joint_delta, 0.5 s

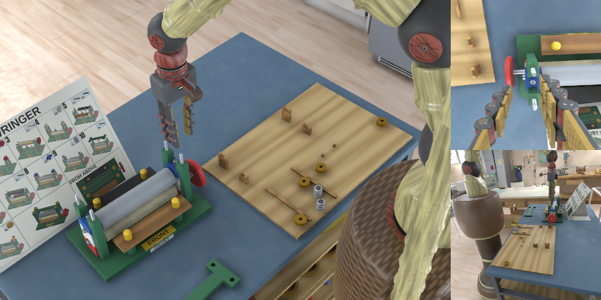R joints -14 20 33 85 0 42 17, 609 147 1097, 0 0 -100, 6 100 0, 36. Torso joints 413. Base. Camera -245 782 2110, 52 -47 -71, -70 -71 -4

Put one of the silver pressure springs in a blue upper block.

R552414573635502383439500 B500500500
